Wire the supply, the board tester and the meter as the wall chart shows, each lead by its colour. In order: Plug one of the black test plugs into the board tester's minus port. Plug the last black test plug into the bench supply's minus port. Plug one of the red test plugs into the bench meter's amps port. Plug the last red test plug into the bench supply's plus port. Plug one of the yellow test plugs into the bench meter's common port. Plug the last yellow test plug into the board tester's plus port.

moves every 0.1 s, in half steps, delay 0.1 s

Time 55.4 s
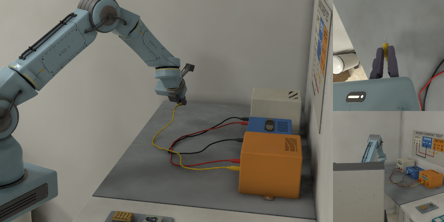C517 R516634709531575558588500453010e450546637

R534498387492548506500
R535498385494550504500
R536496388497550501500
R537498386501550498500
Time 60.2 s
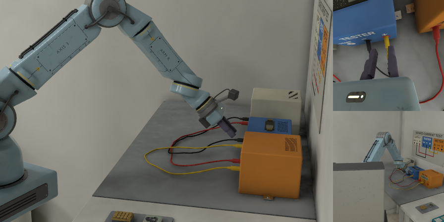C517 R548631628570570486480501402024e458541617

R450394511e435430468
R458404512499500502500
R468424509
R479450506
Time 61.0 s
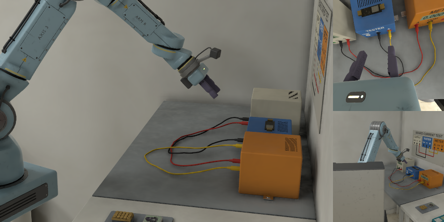C517 R536605631569571486480500402050e439523609

hold
hold
hold
hold
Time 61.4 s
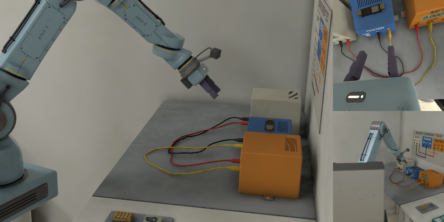C517 R536605631570571486480500402050e440523609

hold
hold
hold
hold
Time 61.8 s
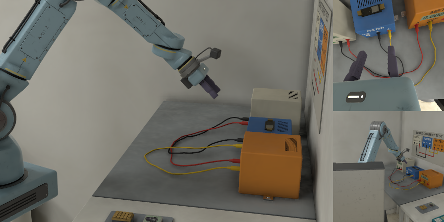C517 R536605631570571486480500402050e440523609

done
